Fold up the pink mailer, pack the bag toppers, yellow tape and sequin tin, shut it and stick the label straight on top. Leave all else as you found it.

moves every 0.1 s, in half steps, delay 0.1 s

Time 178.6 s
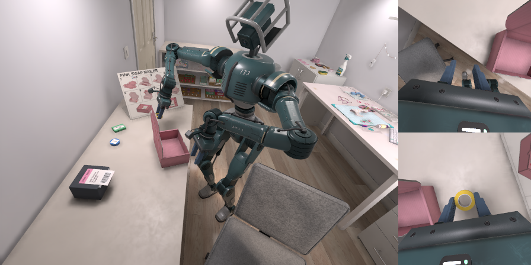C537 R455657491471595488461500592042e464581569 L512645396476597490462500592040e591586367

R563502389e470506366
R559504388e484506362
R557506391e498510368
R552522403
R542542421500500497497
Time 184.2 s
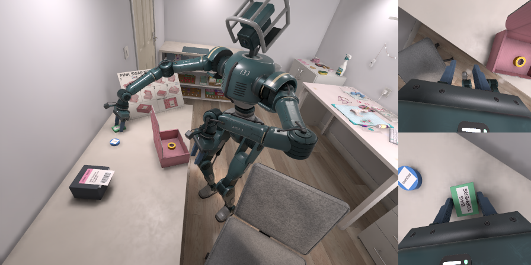C537 R394679482478595479432500573057e460598537 L512645396476597490462500592040e591586367

hold
R500500500500500500497
hold
R500500500500500500497
hold
R500500500500500500497
hold
R500496500500500500497e498490499
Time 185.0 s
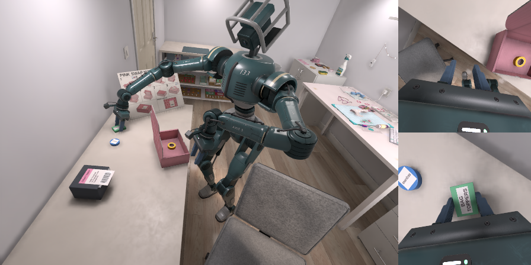C537 R394679482478595479432500573049e460598537 L512645396476597490462500592040e591586367

R503474503
R506448502
R509436505500500500497
R510440503
R506464502
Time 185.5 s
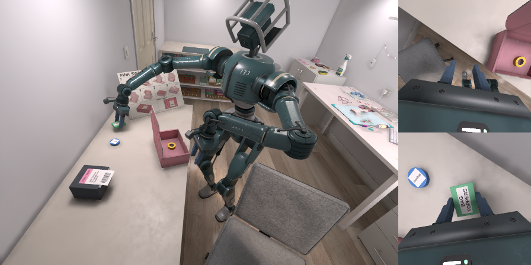C537 R395670483477595479431500573049e459591542 L512645396476597490462500592040e591586367

R502488501
hold
hold
R544492510500504500500
R586486522500510500500e509466577
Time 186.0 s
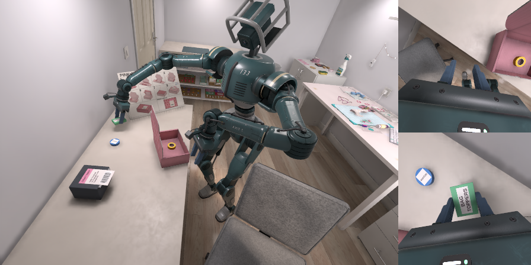C537 R397665483478595479432500573049e459589544 L512645396476597490462500592040e591586367

R606480528499512502500e514460584
R614480529500512500500
R618482530498512499500
R618482530498512499500
R619482529501512498500
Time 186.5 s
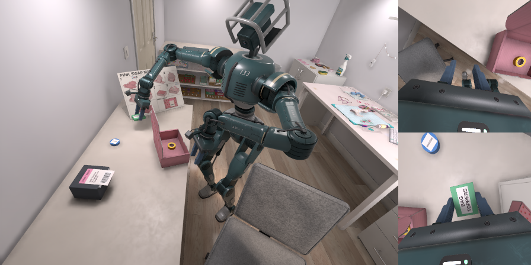C537 R426660491475595481440500580049e463581565 L512645396476597490462500592040e591586367

R617480525501512498500e521490541
R610484495500512500500
R600490461501512498500
R580496426501510498500
R557500399500508500500e461500382
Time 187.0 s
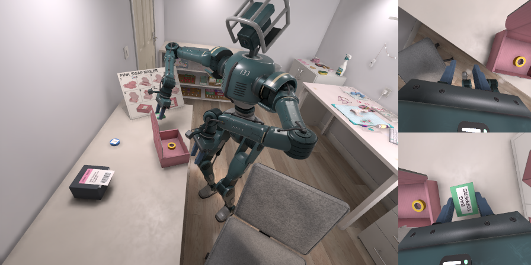C537 R456656488473595485450500586049e465580570 L512644396476597490462500592040e591586367

R545504386500508497500e468502367
R539502384500506497500e480504367
R538502386500506500500
R539502384499506502500
R539504384498506499500
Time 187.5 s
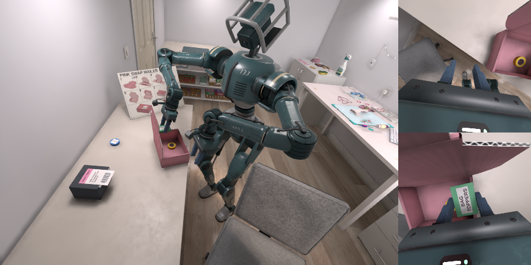C537 R467657458472595487456499590049e458581535 L512645396476597490462500592040e591586367

R539504387498506499500e526510384
R535518399500506500500
R526538418500504500500
R515562450
R505580481
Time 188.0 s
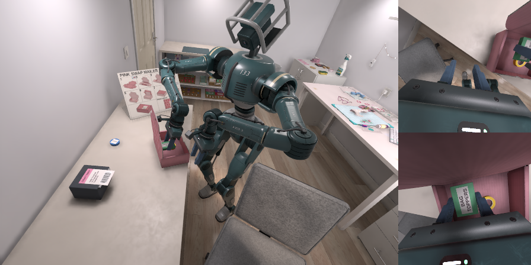C537 R476663431472595489461499592049e465587506 L512645396476597490462500592040e591586367

R501578498
R500560503499500502514e509528495
R499534502
hold
hold
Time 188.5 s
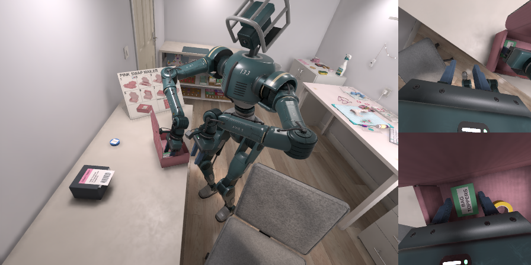C537 R476678430471595488461500592063e469597501 L512645396476597490462500592040e591586367

hold
hold
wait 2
R503456503
R505412507500500500503
R499402520e477442528
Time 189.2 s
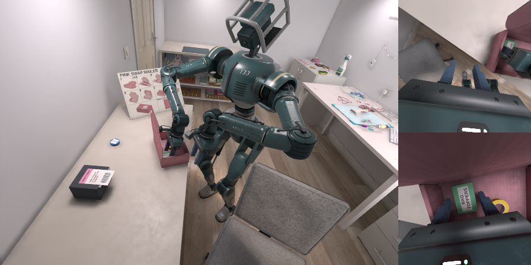C537 R477672430471595488460500592063e468595502 L512645396476597490462500592040e591586367

R492420540499500502500e475446539
R476452573499500504500e467462574
R463482602499500504500e465480601
R457496615499500504500e471482614
R458498616498502506500
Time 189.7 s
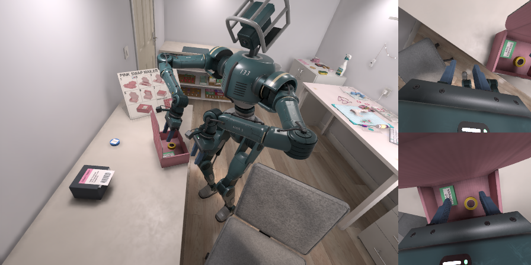C537 R471657449469594486460500592066e460583518 L512644396476596490462500592040e591586367

R460496615498502506500
R460496615499500504500
R457496615499500504500e514490631
R454496612498500506500e529488628
R440498598498500506500
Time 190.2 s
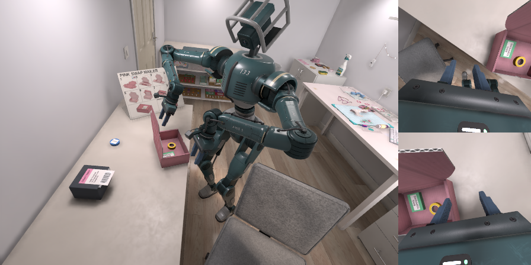C537 R460656480464592484461501592066e459581553 L512644396476597490462500592040e591586367

R422502575501500506500
R402506528
R390510482
R387512458e478498445
R387512451e475494433
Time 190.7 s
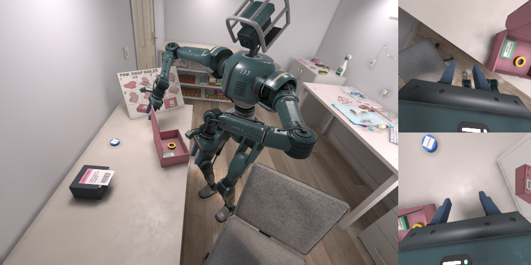C537 R435657490462591484460500592066e465580569 L512645396476597490462500592040e591586367

R392510442
R403512430
R425514409
R447514391e490520383
R469514381e499524372
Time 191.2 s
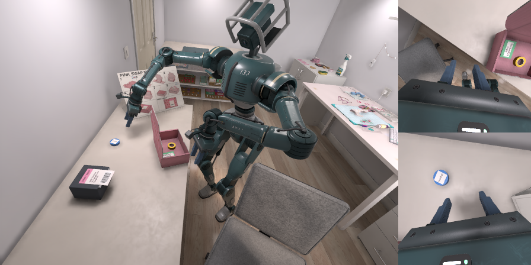C537 R410661471462591484460500592066e458582547 L512644396476596490462500592040e591586367

R481512385e510526376
R492510426
R500502472
hold
R503500497497500500500
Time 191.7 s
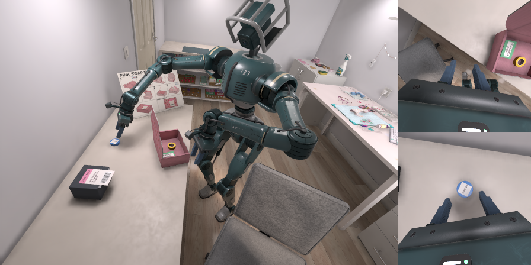C537 R406663452461591484461499592066e460587523 L512645396476597490462500592040e591586367

hold
hold
hold
R487534494
R471568489
R467578486
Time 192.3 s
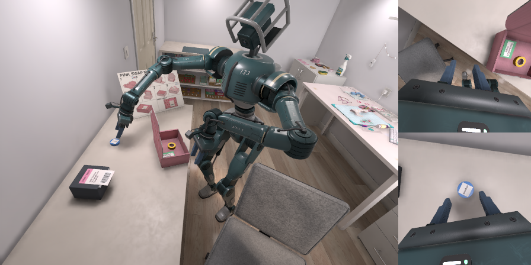C537 R404665451461591483460500592066e460589522 L512644396476596490462500592040e591586367

R473564488
R485538493
hold
hold
R500502500500500500497
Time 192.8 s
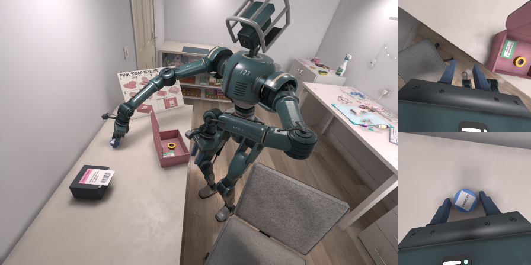C537 R399678449461591483460500592066e466601511 L512644396476596490462500592040e591586367

hold
R501502498500500500497
hold
R501502498500500500497
hold
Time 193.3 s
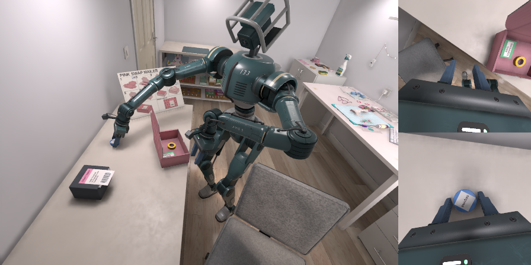C537 R399678449461591484461500592060e466601511 L512645396476597490462500592040e591586367

R501502498498500499497
hold
R501502498500500500497
hold
R501502498500500500497
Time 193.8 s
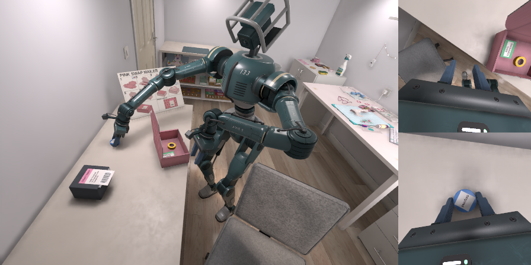C537 R399678449461591484461500592052e466601511 L512645396476597490462500592040e591586367

hold
R500502500498500499497
hold
R500496500500500500497
R504474501
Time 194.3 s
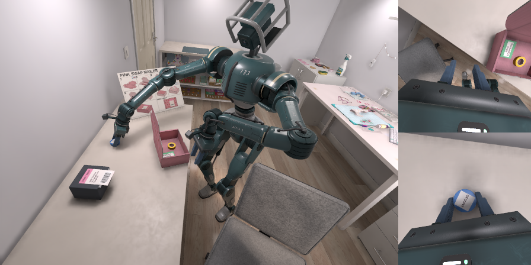C537 R399678449461591483461500592050e466601511 L512645396476596490462500592040e591586367

R507448504
R508436506e479450535
R508440506e482452524
R505464504
hold
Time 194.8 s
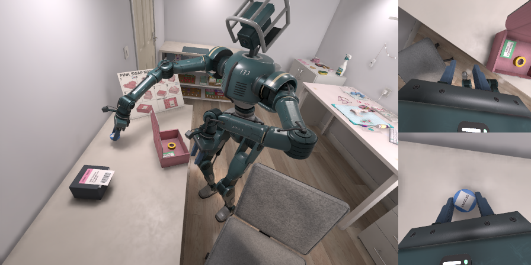C537 R401666450461590483461500592050e461591518 L512645396476597490462500592040e591586367

R500500500
hold
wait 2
R514492546
R530482595
R539478618
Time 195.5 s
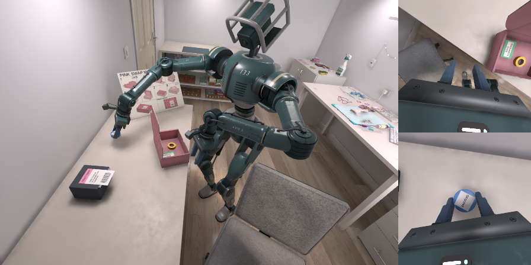C537 R402664453461591484461500592050e460589523 L512645396476597490462500592040e591586367

R549480616
R568482600e510470620
R588484586e518476603
R603486570e524484590
R612488559e526492579
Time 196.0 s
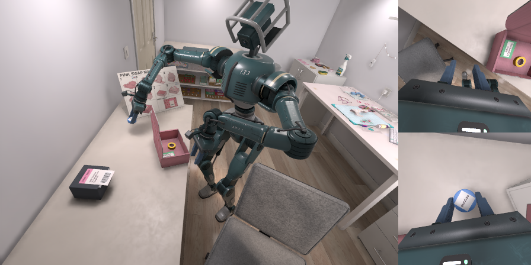C537 R419659481461590483461500592050e460580557 L512645396476597490462500592040e591585367

R617488550e524498562
R616490542e522498552
R607490503
R593496457
R569502414
